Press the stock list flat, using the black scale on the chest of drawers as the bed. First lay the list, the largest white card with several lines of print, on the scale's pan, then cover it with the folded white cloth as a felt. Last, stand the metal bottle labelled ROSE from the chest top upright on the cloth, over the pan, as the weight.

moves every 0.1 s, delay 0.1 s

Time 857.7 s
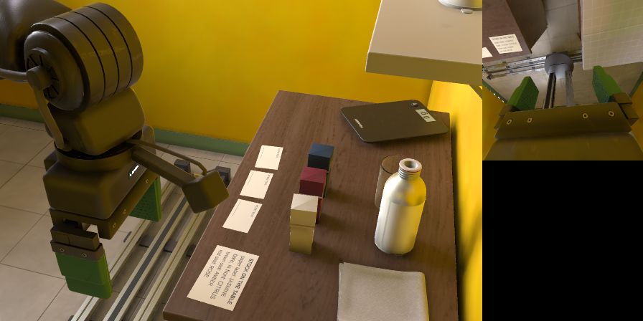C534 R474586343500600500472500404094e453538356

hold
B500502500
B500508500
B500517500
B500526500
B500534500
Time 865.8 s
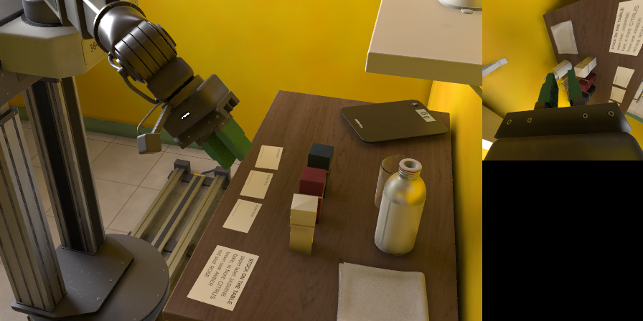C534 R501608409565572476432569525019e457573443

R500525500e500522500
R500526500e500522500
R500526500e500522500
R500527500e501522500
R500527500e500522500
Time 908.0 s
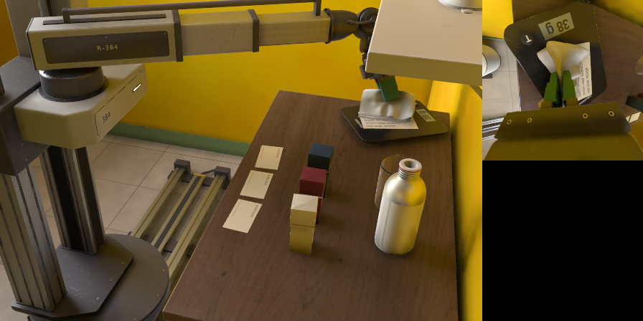C534 R594654546534583455499453412006e553614564

hold
R500501496502500500500
R499503491504500500500
R499504488505500500500
R499504487506500500500
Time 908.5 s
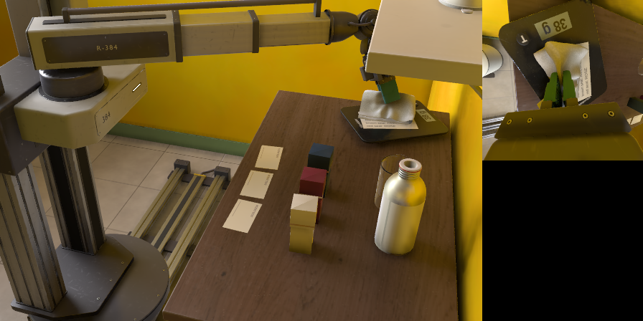C534 R594655543533585459499457410006e552614560

R500505488508500500500
R500506488510500500500
R500506489513500500500
R500506491515500499500
R500506494516500499500
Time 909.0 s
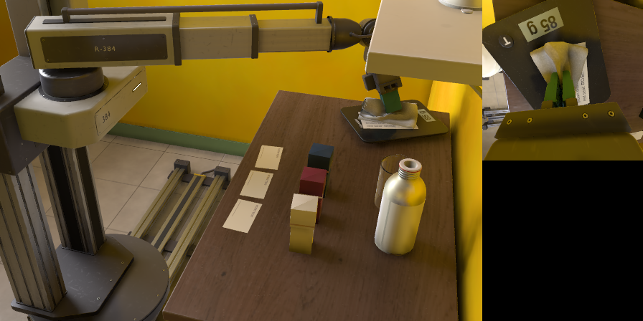C534 R594658537534591477499476403005e552614547

R500506495517500500500
R500503497515499500500
R500501498513500500500
R500501499508500500500
hold
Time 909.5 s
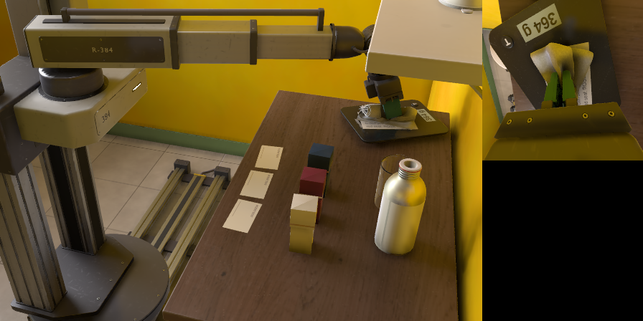C534 R593660536534594500499500400005e552614536

hold
hold
R501501500500500501540
R501502500500500502540
R501502500499500501540
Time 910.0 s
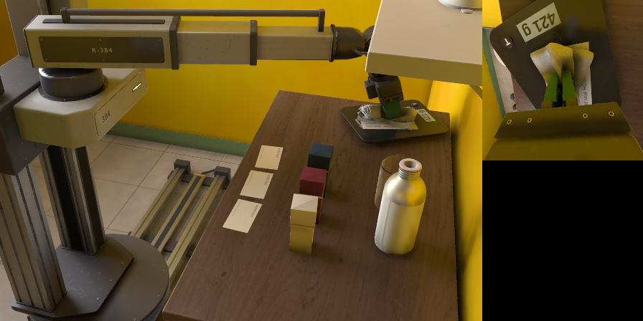C534 R593660536533595500499501400005e553614536

R501501500499500500540
R500501500500500500540
R501501500500500500540
R500500501500500500540
R500500501499500500536
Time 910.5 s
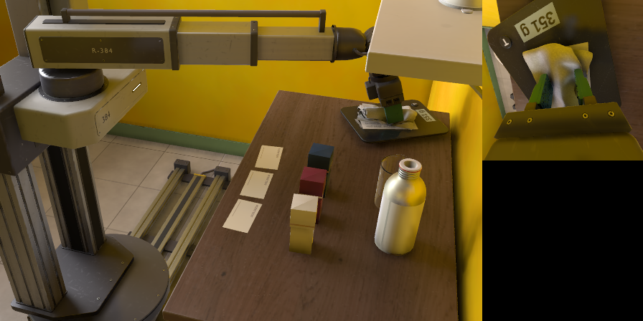C534 R593660536533595500499501400049e553614536

hold
hold
hold
hold
hold
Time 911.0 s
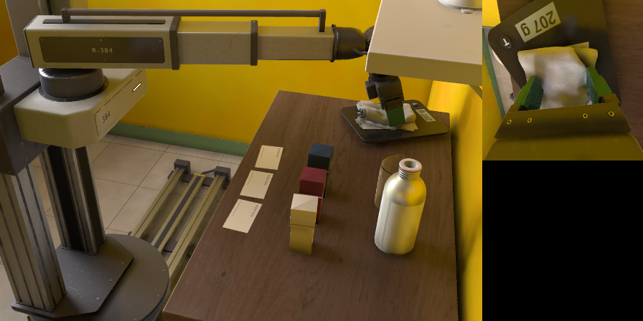C534 R593660536532595499499500400075e553614536

R500495500e501495500
R500487500e501487500
R500478500e500480500
R500474500e499478500
R500472500e499477500
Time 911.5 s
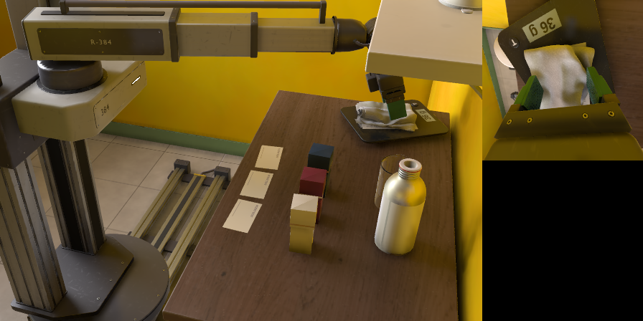C534 R593652536533594499499500400075e552606536

R500473500e500478500
R501478500e502478500
R501486500e503485499
hold
hold
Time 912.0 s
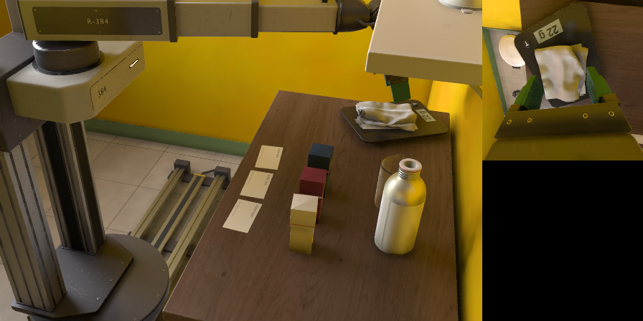C534 R594644536532595499499500400075e553598536

hold
hold
R499500500500500500473
R497500500
R494499499
R490499497
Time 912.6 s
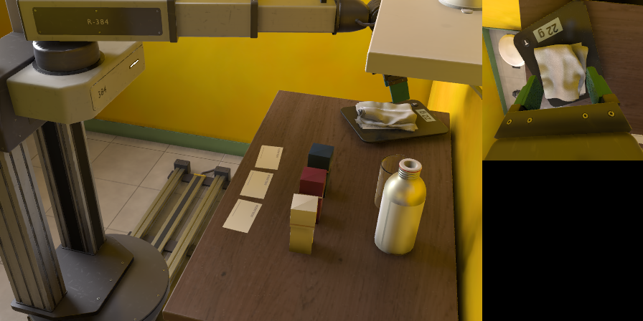C534 R592644536532595499499500400066e551598536

R488499497501500499500
R490500498
R492500498500500499500
hold
hold
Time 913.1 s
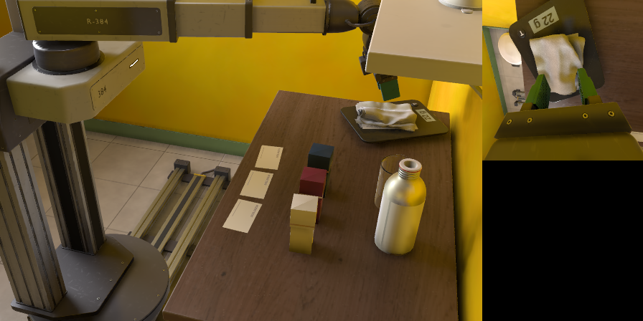C534 R588643534534594500499500400048e546598535

hold
R500501500
R500505500e500506500
R500514500e500513500
R500522500e501520500
R500526500e501523500
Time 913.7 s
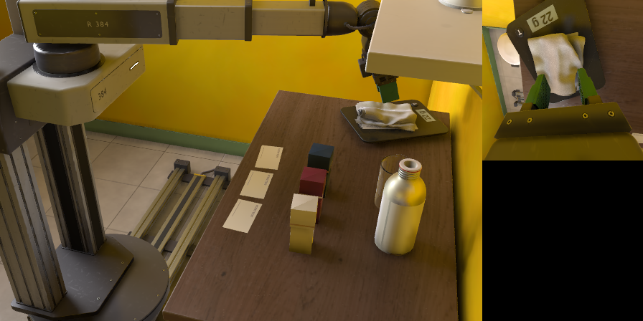C534 R588647534534594500499500400048e546603535

R500526500e501523500
R500523500e500523500
R500516500e499516500
hold
hold
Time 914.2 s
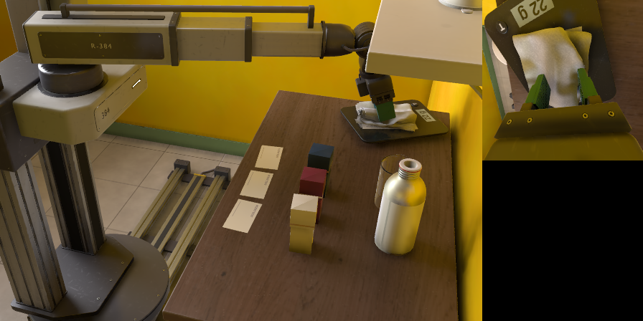C534 R588658534534594500499500400048e546612535

hold
hold
hold
hold
R500502500
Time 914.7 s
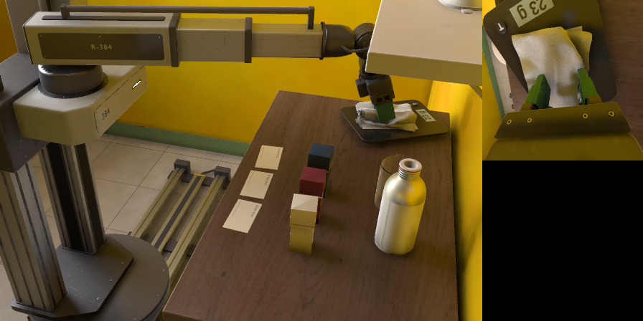C534 R588658534534594500499500400048e546612535

R500503500
R500504500
R500503500
R500504500
R500504500
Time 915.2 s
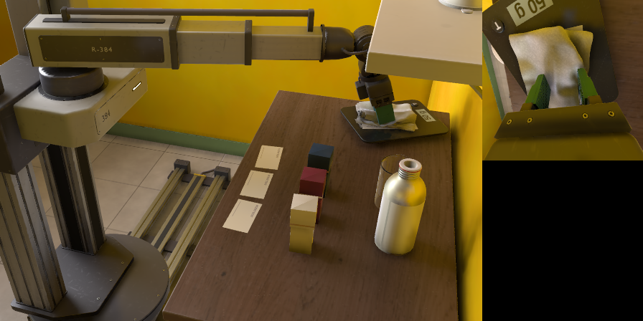C534 R588659534534594500499500400048e546614535

R500503500
hold
R500501500
hold
R500500500
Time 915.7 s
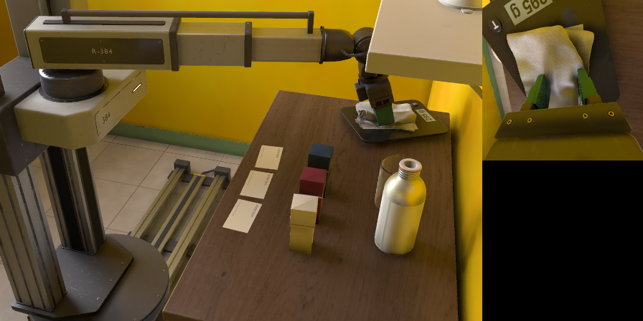C534 R588660534534594500499500400048e546614535

hold
hold
hold
hold
hold
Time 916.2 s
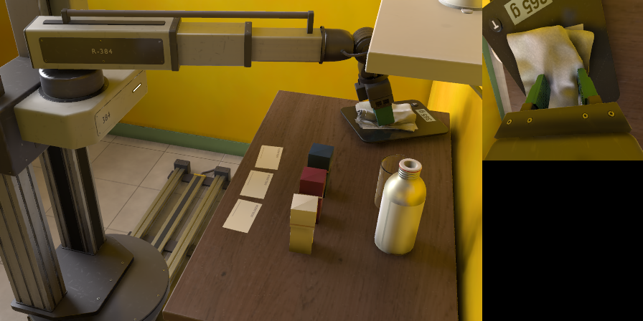C534 R588660534534594500499500400048e546614535

hold
hold
hold
hold
hold
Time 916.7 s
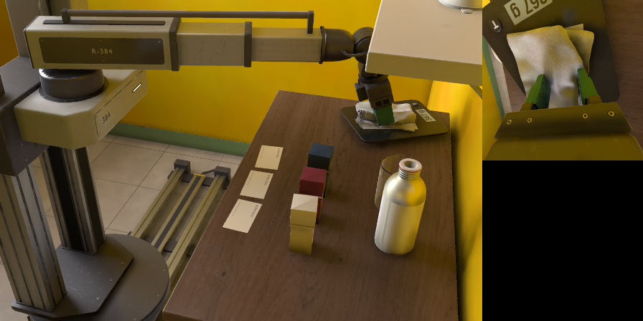C534 R588660534534594500499500400048e546614535

hold
hold
R500500500500500500506
R500501500500500501512
R501501499
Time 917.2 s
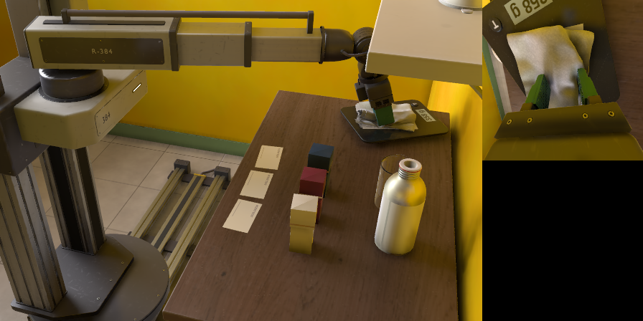C534 R588660534533594500499501400048e546614535

R501500497500500500518
hold
R500500497
hold
hold
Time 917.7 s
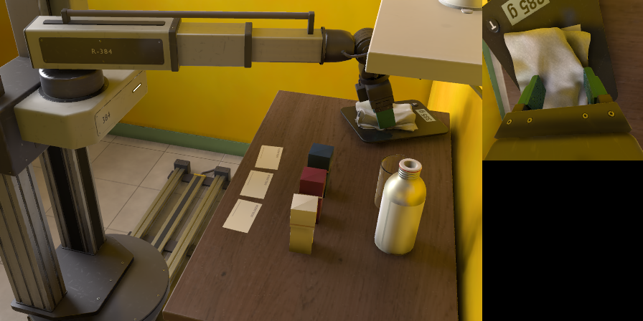C534 R588660533533594500499501400066e546614534

hold
R501501499500500501505
R501501499501500502512
R501501499501498501500
R501501499500497500514
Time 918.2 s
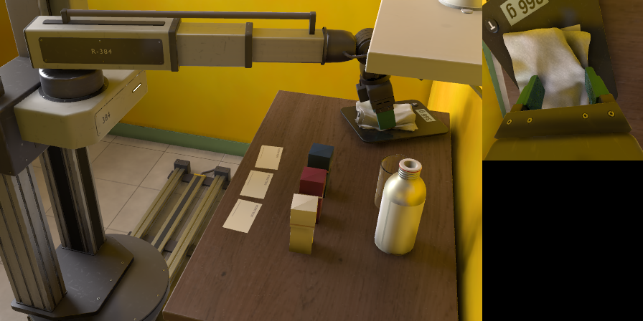C534 R588660533532595502500502400078e547614533

R502501498500496500500
R502501498500496500508
R503501498500496500500
R502500498500496500500
R502500499
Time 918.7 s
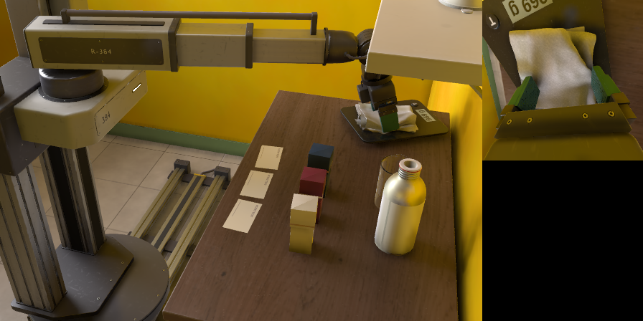C534 R588660532531595503507501400090e548614532

hold
hold
hold
hold
R501496500e499496499
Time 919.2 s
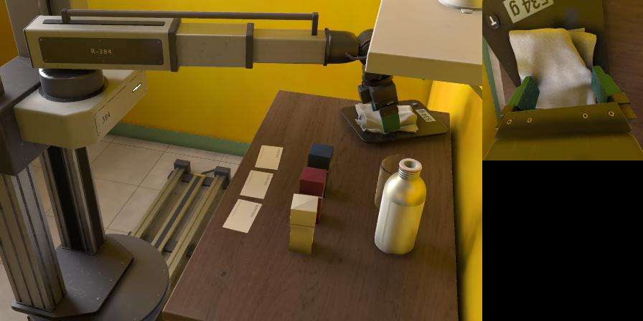C534 R588660532531595504507501400091e548614532

R501488500e499488499
R500479500e498481499
R499472500e497477499
R500470500e496477499
R500471500e498477499
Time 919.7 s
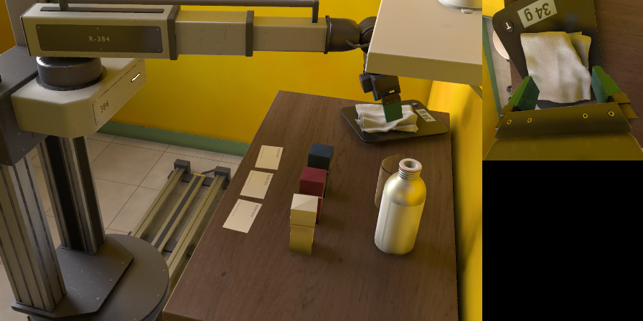C534 R589651532533594504507502400091e548605532

R500473500e499478499
R500477500e502477499
R500485500500500501500e502484500
hold
hold
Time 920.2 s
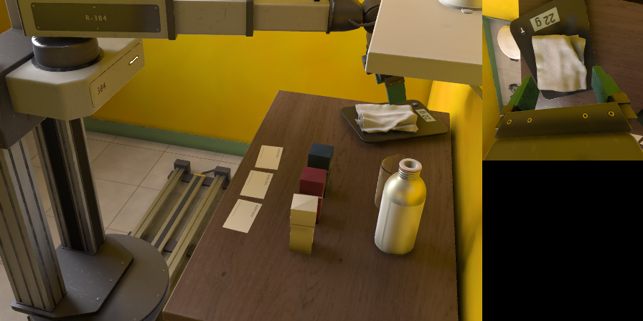C534 R588642532532595504507502400091e548595532

hold
hold
R499500499
R490499494501499499500
R478498488501497497500
R466497482501496496500
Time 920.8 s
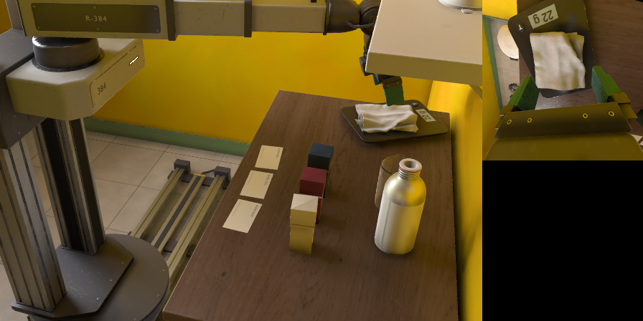C534 R584642530533594505509502400091e543596529

R459496477502495495500
R457496473503495494500
R457495470502495493500
R460495468502494493500
R461494465503494493500
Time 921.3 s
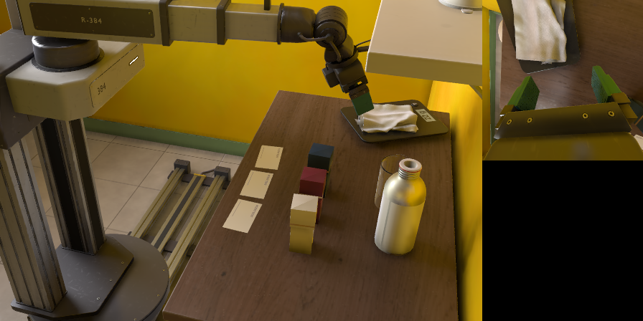C534 R562639515543589513520505402091e517596514

R464493462503494493500
R468493461502493493500
R473493458502493492500
R477492456503493492500
R481491453503493492500
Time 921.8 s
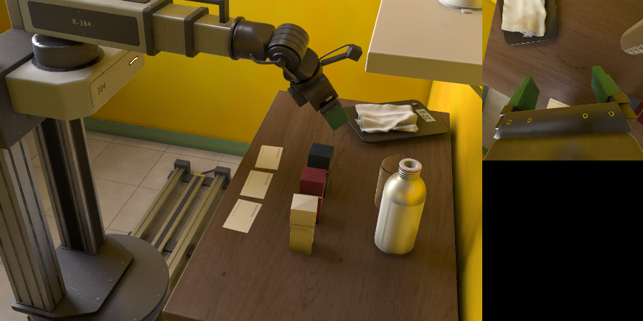C534 R546635493553581524533506406091e497596492

R485491451503493492500
R491491450503493491500
R496490449503494491500
R502490449503494492500
R506490449502493493500
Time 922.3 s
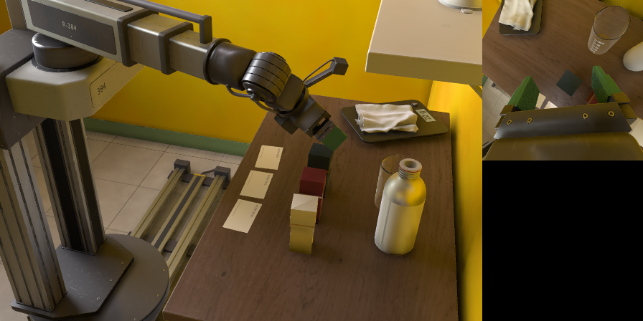C534 R542630466562570536546505411091e492596465

R510490450502493493500
R513490451503494493500
R517491451503495493500
R520491452502495493500
R523491453502495493500
